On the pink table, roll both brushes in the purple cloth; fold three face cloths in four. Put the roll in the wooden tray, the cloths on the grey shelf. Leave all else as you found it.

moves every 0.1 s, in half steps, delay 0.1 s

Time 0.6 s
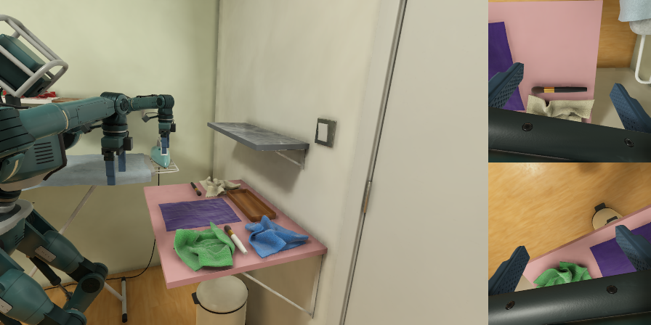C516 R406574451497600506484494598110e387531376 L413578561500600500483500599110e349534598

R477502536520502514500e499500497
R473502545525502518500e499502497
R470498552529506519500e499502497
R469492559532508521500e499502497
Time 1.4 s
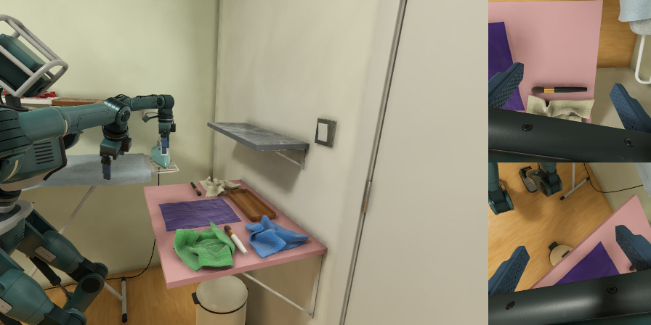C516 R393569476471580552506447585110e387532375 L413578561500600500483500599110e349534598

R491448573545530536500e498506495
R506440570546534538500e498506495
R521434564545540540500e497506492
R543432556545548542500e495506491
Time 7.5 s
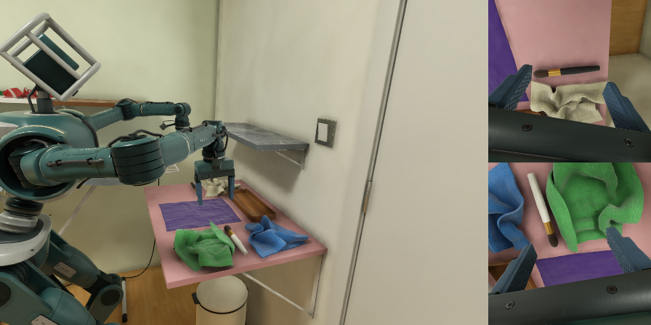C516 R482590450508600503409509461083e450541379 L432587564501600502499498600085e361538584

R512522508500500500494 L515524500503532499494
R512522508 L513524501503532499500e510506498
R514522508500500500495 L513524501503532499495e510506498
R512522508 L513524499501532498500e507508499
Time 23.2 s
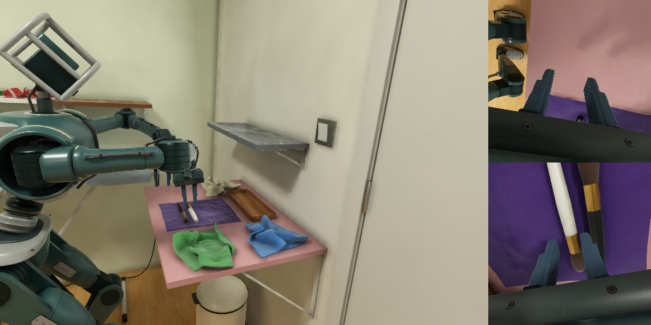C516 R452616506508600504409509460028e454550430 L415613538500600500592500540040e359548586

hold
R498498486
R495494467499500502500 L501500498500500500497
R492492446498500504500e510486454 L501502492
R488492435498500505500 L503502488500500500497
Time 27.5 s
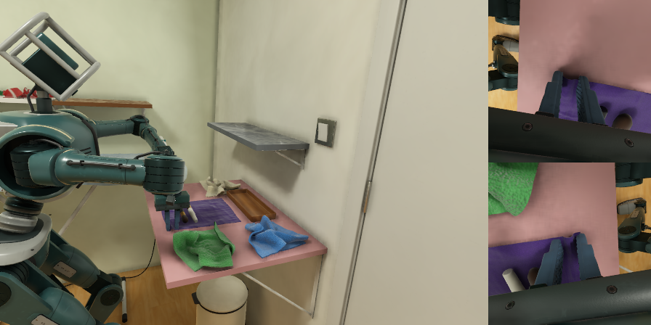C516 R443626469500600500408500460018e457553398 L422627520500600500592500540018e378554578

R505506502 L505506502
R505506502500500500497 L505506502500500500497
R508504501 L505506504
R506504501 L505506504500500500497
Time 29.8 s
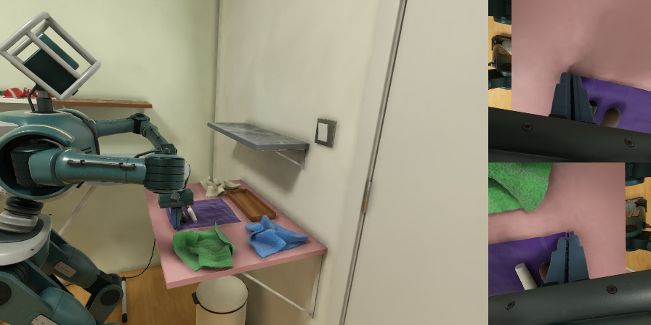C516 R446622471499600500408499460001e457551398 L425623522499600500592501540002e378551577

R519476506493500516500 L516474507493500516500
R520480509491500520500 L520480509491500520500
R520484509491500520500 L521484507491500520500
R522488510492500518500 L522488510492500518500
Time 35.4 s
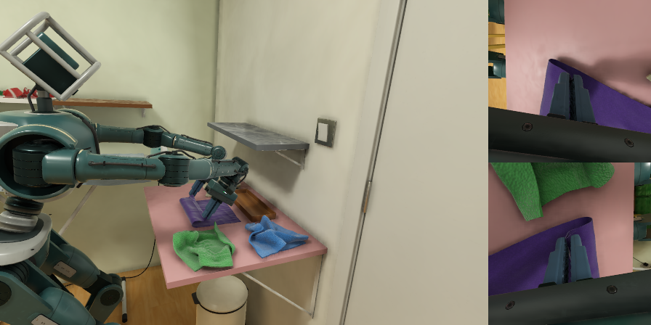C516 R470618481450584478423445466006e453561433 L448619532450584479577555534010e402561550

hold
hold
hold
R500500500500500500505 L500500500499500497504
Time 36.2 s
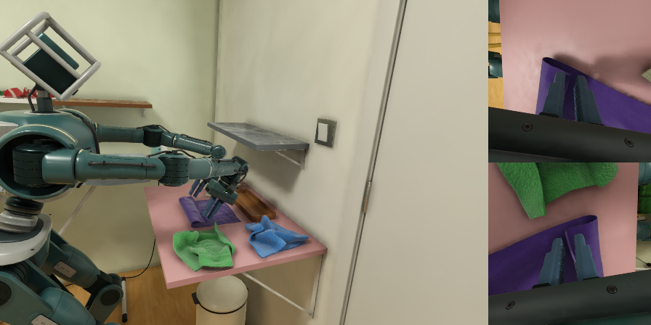C516 R473618482455587480420451465014e453560433 L451619533455587480580549535014e402560551

R535498516512500474500e507474485 L535498516511500476500
R529498513512500474503e509472475 L529498513512500474500
R524496511512500474500e509480471 L526496512512500474500e485476528
R524496511512500474500 L522496510512500474505e484470526
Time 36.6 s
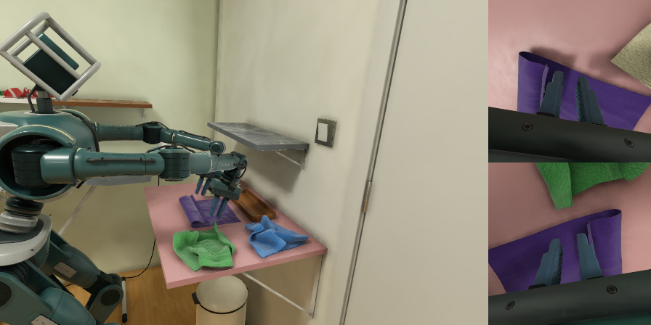C516 R479618485472595488413470462020e455555429 L458619536472595488587530538018e400556555

R520494509512500474500 L521492507512500474500e479474528
R515494507511500476504 L515494507509500475500
R511494505509500480500 L511496505507500479500
R505498502506500487500 L505498502506498487500
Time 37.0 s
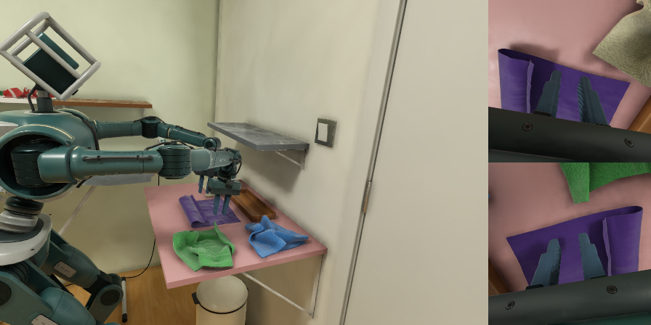C516 R483616486490599495409489460024e456552422 L461618537490599495591511539023e396552561

hold
L500500500501500498500
hold
hold
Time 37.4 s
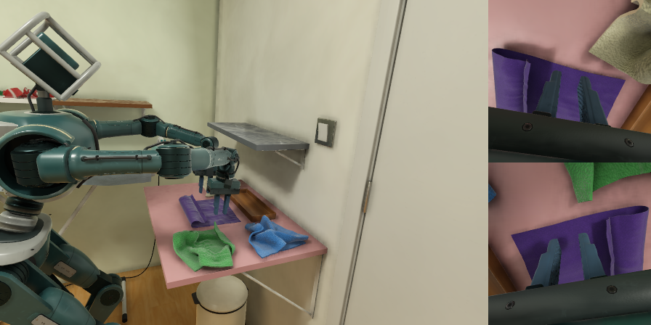C516 R483616487492600497409491460024e456551421 L461617537492600496591508540023e395551562

R510502502501500498500 L511500505501500498500
R523506508502500495500 L523504508502500496503
R534510513503500493500 L534508511502500495500
R539514515503500493500 L540512514503500493500
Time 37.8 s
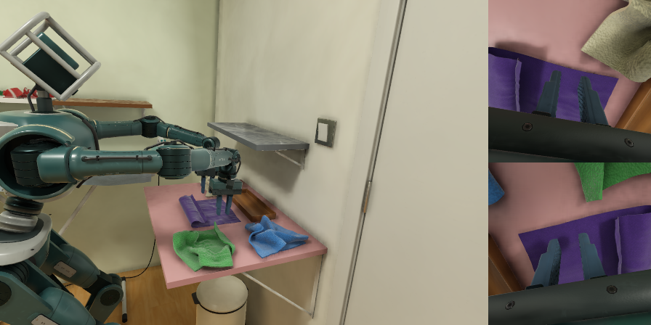C516 R487617488495600498408494460024e456552423 L466618539495600498591506540026e397552559

R541518516503500493500 L544516515504500491500
R537520515501500492500 L542520514503500493500
R532522512 L536524512
R526524510 L531526510501500498500
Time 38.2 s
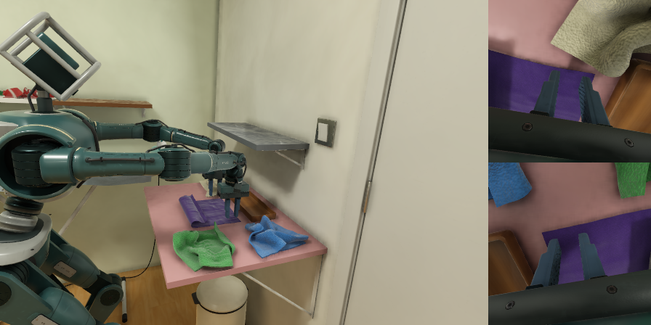C516 R495622491499600499408499460024e454556430 L475622542499600500592501540026e401556552

R515524505501500498500 L519526506
R505518502 L506520501
R500512500 L500512500
R499508502 L500508500
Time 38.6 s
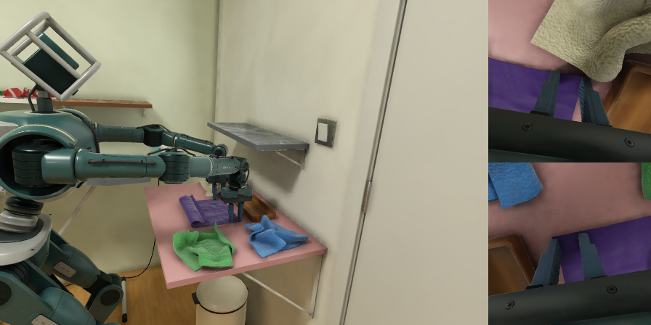C516 R497626492500600500408500460024e453559432 L477627543500600500592500540026e403560549

hold
hold
hold
R498504499500500500496 L498504499500500500495
R495504498500500500490 L496504498500500500490
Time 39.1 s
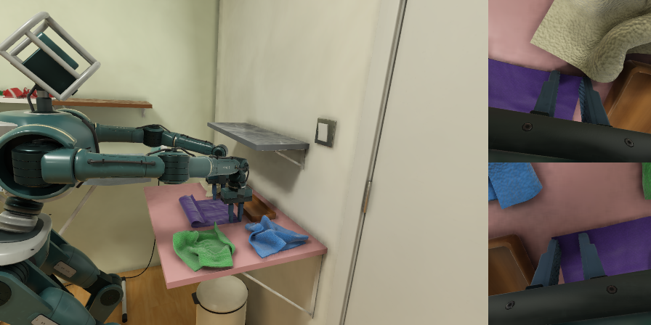C516 R497626492500600500408500460021e453559432 L477627543500600500592500540022e403560549

R495504498 L495504498
R495504498500500500496 L494504499500500500494
R495504498 L494504499
R495504498499500502497 L494504499500500500497
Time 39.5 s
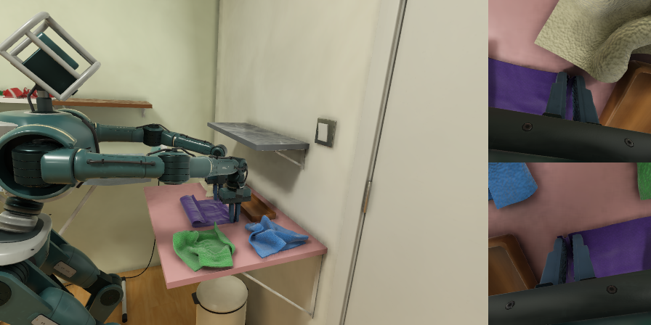C516 R496626492501600500408501460010e454558430 L476627542500600500592500540009e402559551

R495504498 L495504498
R495504498 L495504498500500500504
hold
hold
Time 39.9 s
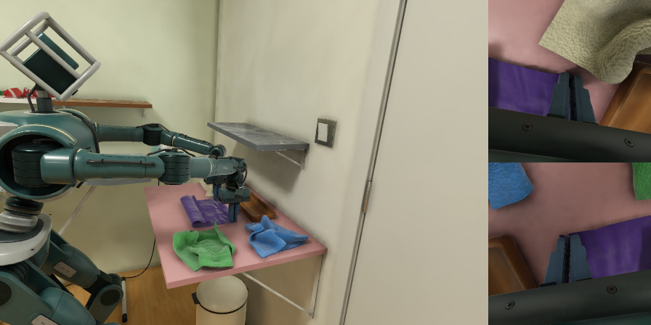C516 R495626491500600500408500460005e454558430 L475627542501600500592499540005e401559552

R499504497500500500500 L499504502
R499504497500500500495 L499504502499500502495
hold
hold
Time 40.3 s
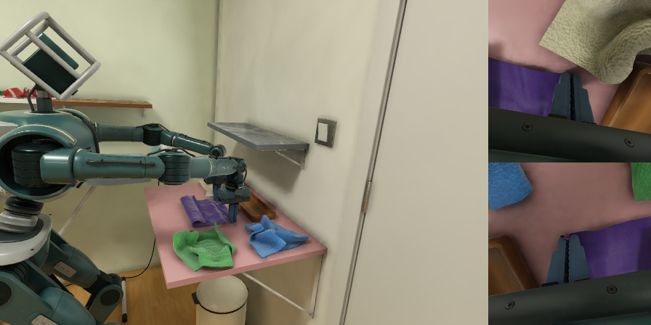C516 R495626491500600500408500460001e454558429 L475627542500600500592500540002e402559552

hold
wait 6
R496494498502500496500 L494494499503500497500e491486516
R493484497503500493500e507478475 L488484497505500494500e482474531
R487470494505500489500 L480470495505500489500e472466542
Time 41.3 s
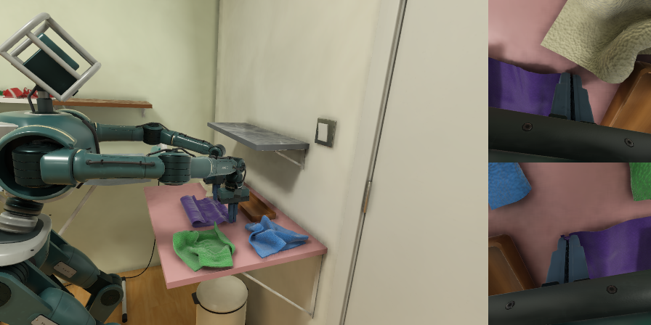C516 R494624491503600501408503460001e455556426 L474625542503600502592497540002e400557555

R481460494506500487500 L475460493505500485500e464462550
R475460491507500485500 L472460489505500485500e462462546
R472462489506500487500 L471462487506500487500
R469462486506500487500 L469462486506500487500
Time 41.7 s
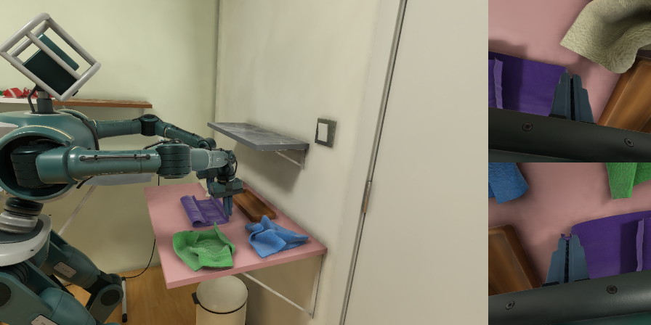C516 R489616489513599505409514461001e457549416 L468617539514599506591485539002e392548564

R465466484506500487500 L465466486506500487500
R463470485507500490500 L463470485505500489500
R461472485505500489500 L464472484505500489500
R460474482505500489500 L460474482505500489500
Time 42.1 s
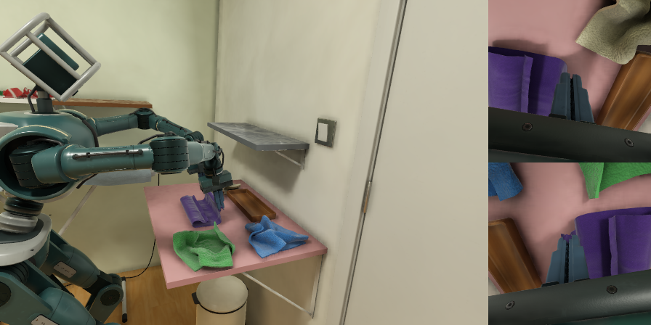C516 R481609485523597510411525462001e456543407 L460610536523597510589475538002e386543570

R458476481505500489500 L458476481505500489500
R458484481505500489500e493478471 L458484481505500489500e476480515
R457494483505500489500 L457494483505500489500e476482513
R455500482505500489500 L455500482505500489500
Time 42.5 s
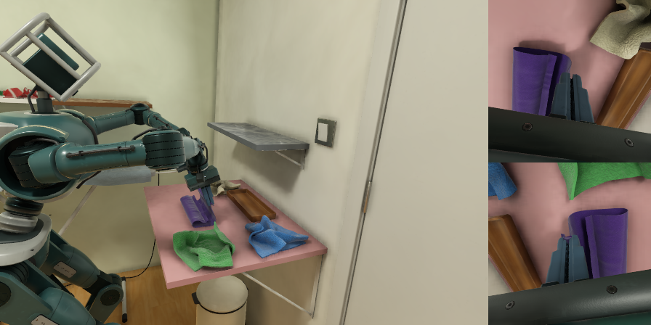C516 R472605481531594514414534463001e455539400 L451606532531594513586466537002e380539574

R454504479505500489500 L456506480506500487500
R454508479506498487500 L456508480506500487500
R455512482506498487500 L456510480505500489500
R459516484505500489500 L460516482505500489500
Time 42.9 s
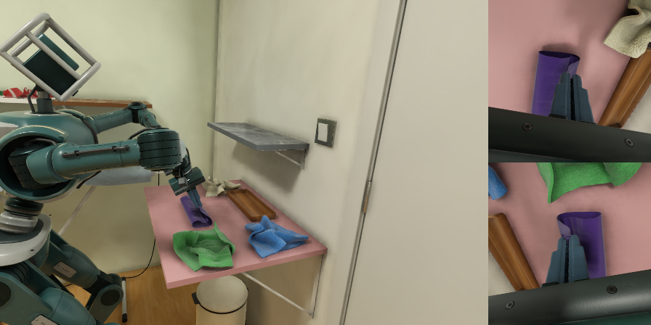C516 R462607477540590518418544464001e455539396 L441608528540590517583457536002e376539576

R462524483504500491500 L460526482505500489500
R464530484502500490500 L463532485504500491500
R465536484502500490500e505514509 L466536487504500491500
R470538489505500489500e505518513 L471538487505500489500e513520495
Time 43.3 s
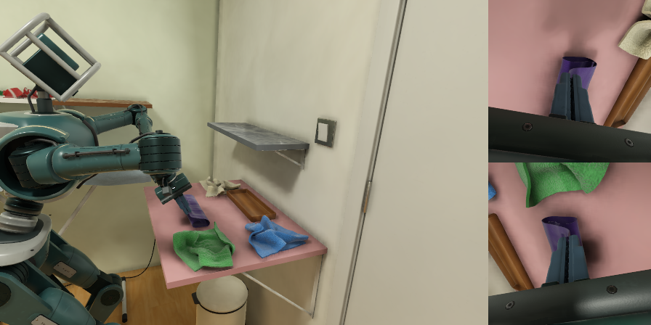C516 R454613474546586520421550465001e455542396 L433614524546586520579449534002e377542577

R474538488505500489500 L475538487505500489500e516524494
R482534492504500491500 L482532492504500491500e514524493
R486526496502500495500 L489526495502500495500e511520494
R492514499502500496500 L495514498502500496500e506512496
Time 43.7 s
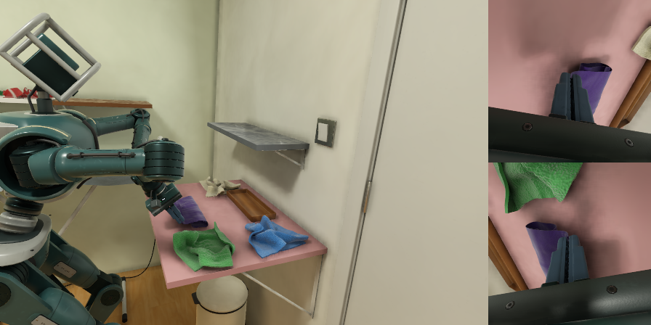C516 R450620472552582523425557467001e456547399 L429621522552582523576443533002e380547576

Le503502497
L500500500
hold
hold
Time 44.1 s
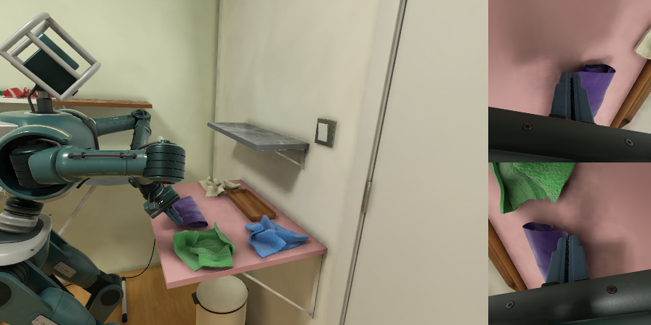C516 R450621472553582523425557467001e456547400 L429622522553582523575443533002e380547576

hold
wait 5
R498502499498500505500 L498502499498500505500
R495504498495500511500 L495504498495500511500
R491506496494500517500 L491506496493500516500
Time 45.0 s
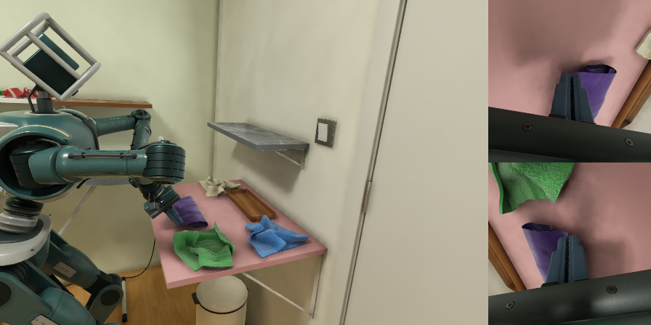C516 R449621472550584522423555466001e456547399 L428622522550584522577445533002e380547576

R489508495493500521500 L489508495492500518500
R491508496492500518500 L491508496492500518500
R493506497494500513500 L493506497493500515500
hold
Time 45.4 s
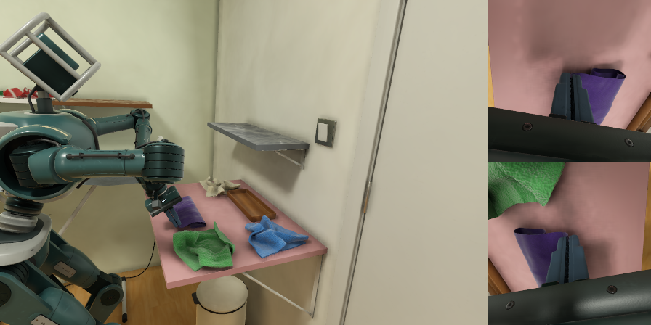C516 R447623471539591517417542464001e456546398 L426624521539591517583458536002e379546576

R498500499499500502500 L498500499
R500500500
hold
hold
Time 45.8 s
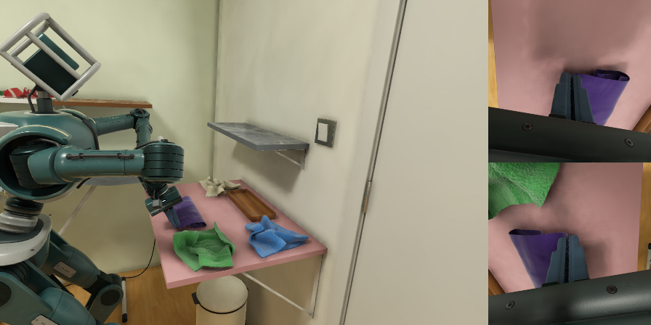C516 R447623471537591516416541464001e456546398 L426624521538591516584459537002e378546577

hold
R498502499499500502510 L500500500499500502510
R498502499499500502508 L500500500499500502508
R500500500499500502500 L500500500499500502500
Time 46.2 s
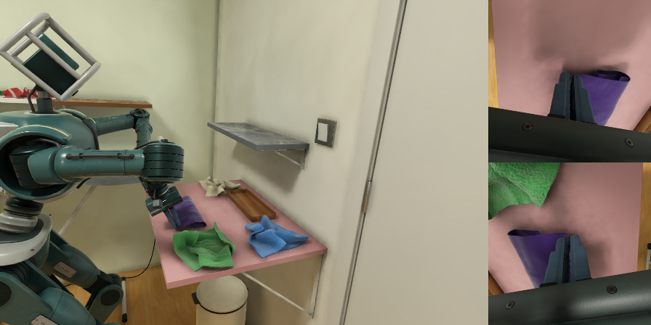C516 R447623471537592516416540463009e456546398 L426624521537592516584460537009e378546577

R501500498498500504505 L498502499498500504505
R499502497496500509500 L498502499496500509500
R495504498494500513500 L496504498494500513500
R491506496492500518500 L491506496494500519500
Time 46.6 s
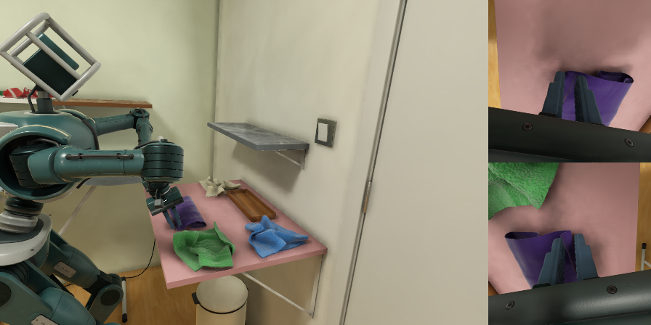C516 R446623470531594514414534462014e456546397 L425624521531594513586466538014e378546577

R484508493489500524500 L483510494490500526500
R480508491488500526500 L478508490488500526500
R475506491489500524500 L474504488490500522500
R471504487491500520500 L471502487492500518500
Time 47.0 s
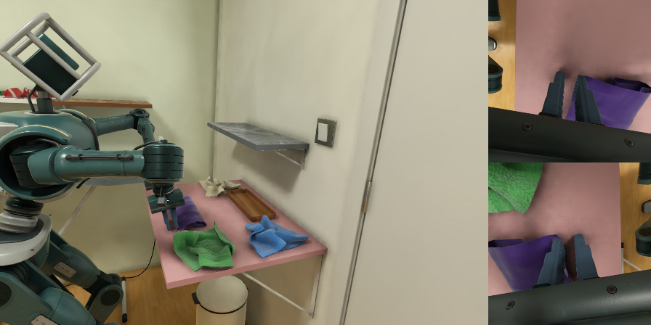C516 R442625468513599506409515460014e456547397 L421626519514599506591485539014e378546577

R469500486493500515500 L471502487493500515500
R473492488 L472494489496500509500
R478482490498500504500e497484497 L477482492
R487476494 L487476494e496480498
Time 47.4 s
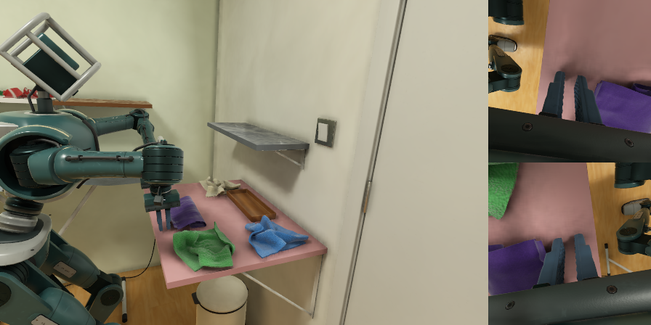C516 R436623466507600503409507460014e456546396 L415624516507600503591493540014e377546577

R496474498 L495474498
R502472501 L500472500
R504470502 L504470502
R504474502 L505474502
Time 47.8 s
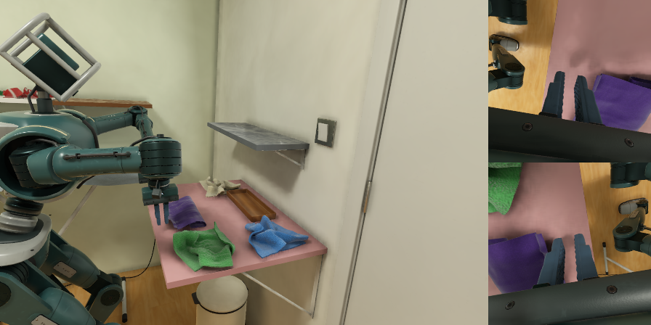C516 R436617466506600503409507460014e455542395 L415618516507600503591493540014e376542577

R504482502 L504482502
L504490502
hold
R500500500 L500500500
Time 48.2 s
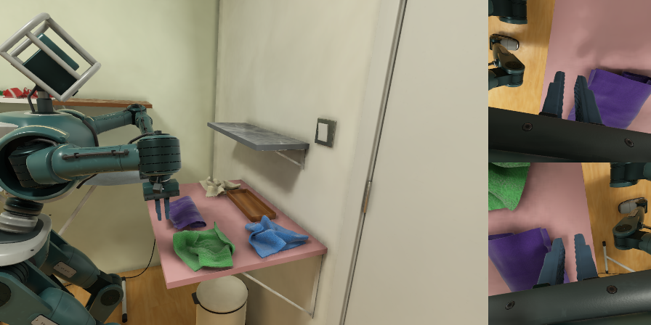C516 R436615466506600503409507460014e455541395 L415616517507600503591493540014e376541577

hold
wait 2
R503498512500500500506 L510498493499500502506
R506496527500500500519 L522496486499500502519
R509494539 L534494483
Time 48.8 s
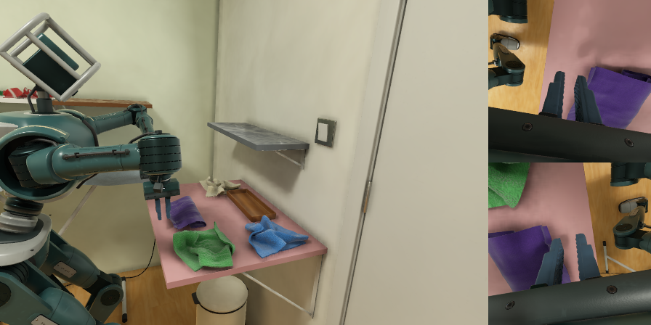C516 R437614469506600503409507460026e455541398 L417615515506600503591494540014e378541576

R513494545499502502519 L541494481499500502532
R520494548 L548494482
R524498544499500502516 L550496487499500502540
R529500537 L546498495499500502540
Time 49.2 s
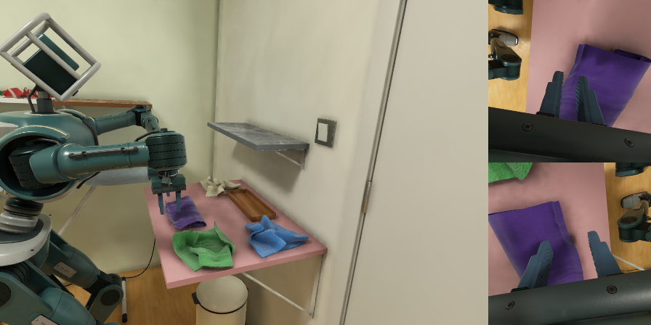C516 R441613478505600502408505460054e456542406 L427614512504600502592495540027e384541571

R533498534499500502515e500502529 L548500502499500502540
R539500531498500504500e500498520 L549500509499500502534
R546504525498500504511 L548502515497500503533
R553510524498500504500 L552510521497500503500e515508487
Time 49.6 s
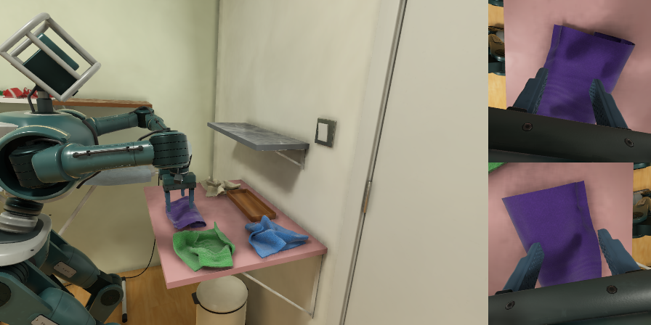C516 R449613485502600500408502460078e456542412 L438614513502600501592498540063e388543568

R551516523 L552516521498500504517
R535520516499500502500 L536520516
R519524506 L516524507499500502500
R505530502 L507530503
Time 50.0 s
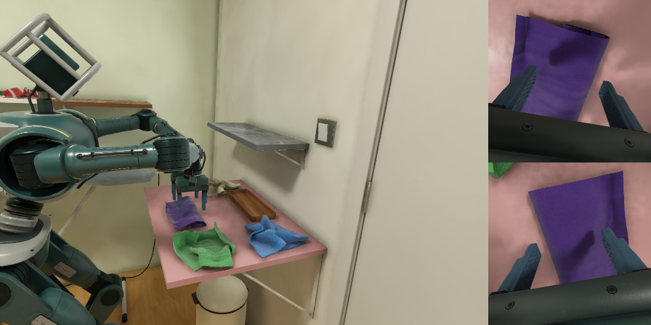C516 R457617488500600500408500460078e456546415 L445618517500600500592500540080e391546565

R502532501500500500503 L504532502
R502528501 L502528501
R500522500 L500522500
R500512500 L498512499
